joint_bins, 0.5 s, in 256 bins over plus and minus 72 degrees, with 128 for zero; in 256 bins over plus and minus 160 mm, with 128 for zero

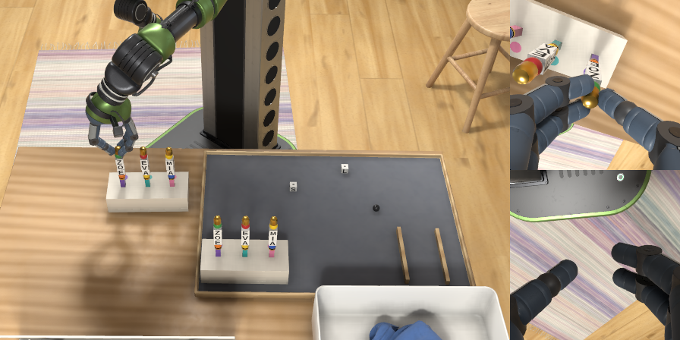R joints -20 -12 37 14 -63 10, 73 -199 641, 0 -1 -100, 100 0 0, 27, tips 0 -23 145, 12 22 147, -12 22 147. L joints 11 21 73 29 -66 130, 639 277 986, -1 0 -100, 83 -56 -1, 3, tips 0 10 145, 12 -9 146, -12 -11 147. Torso joints 819. Base. Camera 1330 1181 2102, -54 -42 -73, -63 78 2

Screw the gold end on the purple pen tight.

128 128 128 128 128 128 55 128 128 128 128 128 128 128 128 128 130 146 100 139 84 54 0 128 128 128 128 128 128 128 128 128 128 128 128 128
